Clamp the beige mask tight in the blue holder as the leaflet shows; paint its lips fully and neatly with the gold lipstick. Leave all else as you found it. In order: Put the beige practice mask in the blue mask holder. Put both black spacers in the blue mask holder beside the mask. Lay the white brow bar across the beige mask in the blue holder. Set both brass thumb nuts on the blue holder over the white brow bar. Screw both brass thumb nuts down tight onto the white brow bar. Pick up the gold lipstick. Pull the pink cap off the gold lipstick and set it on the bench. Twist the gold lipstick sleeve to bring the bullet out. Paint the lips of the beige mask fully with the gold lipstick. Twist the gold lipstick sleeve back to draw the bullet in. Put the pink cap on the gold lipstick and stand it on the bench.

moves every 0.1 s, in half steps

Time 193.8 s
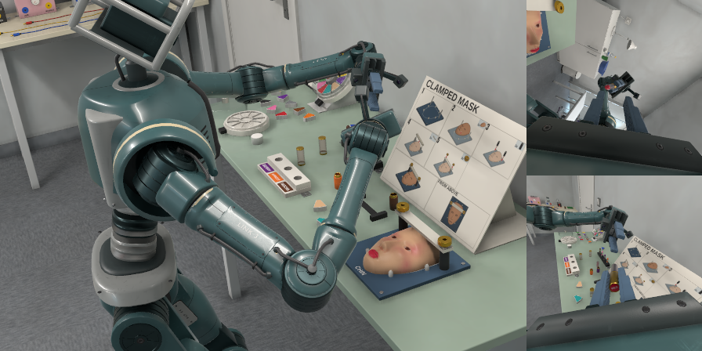C529 R539675614515524596592461496015e496693503 L542671641499507400525403493034e469684705

R518432522534474454500 L500434485479502549500
R514442540529480460500 L500462477489500528500
R510456553523484469500 L500488485496500509500
R505474544514490482500
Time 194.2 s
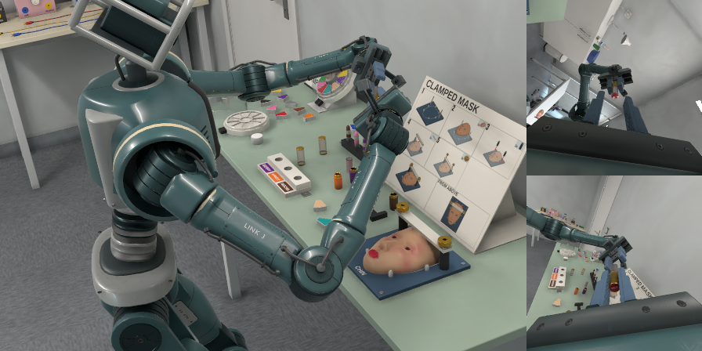C529 R542663623503501600579438498015e499699516 L542664638497499400542409499034e471682704

R502492522504498493500
R500500506
hold
hold
hold
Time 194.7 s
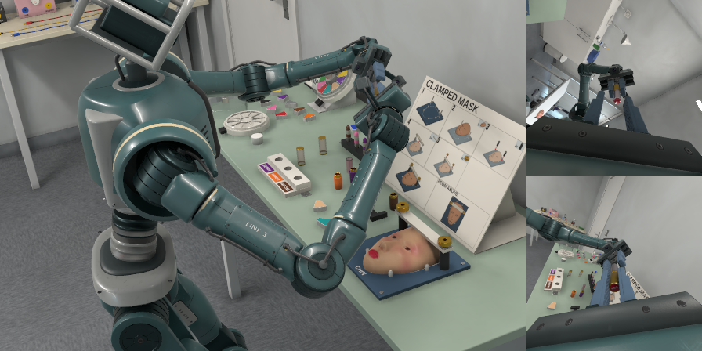C529 R542663624503501600578437498015e500699519 L542664638497499400541409499034e471682704

hold
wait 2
L496490483
L491482465
L491484463
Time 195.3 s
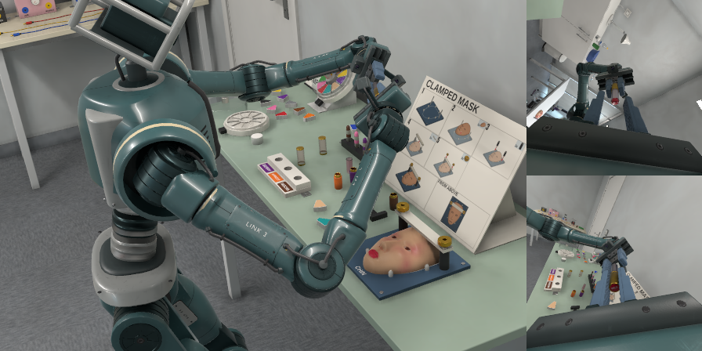C529 R542663624503501600578437498015e500699519 L541662634497499400541409499034e471682703

L496492470
L498498478
L498500486
hold
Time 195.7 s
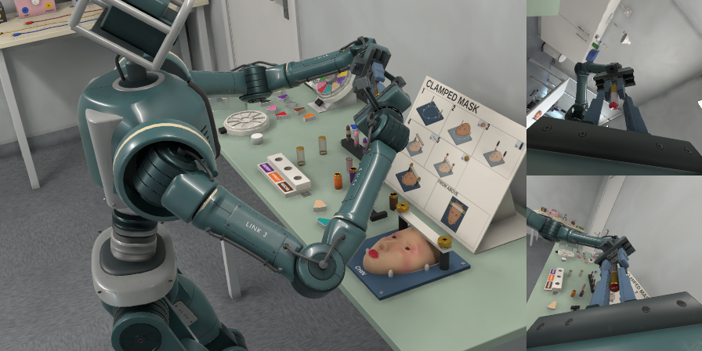C529 R542663624503501600578437498015e500699519 L540661629497499400541409499034e472683702

L500500498
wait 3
L500500500500500500475
hold
hold
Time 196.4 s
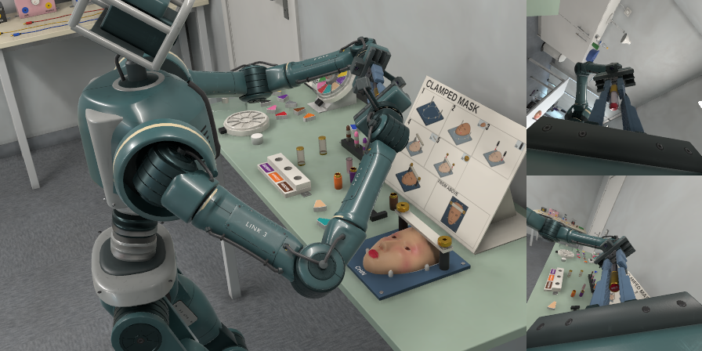C529 R542663624503501600578437498015e500699519 L540661629497499400541409499021e472683702

hold
hold
hold
R500500500500498523500 L500500502500500477495
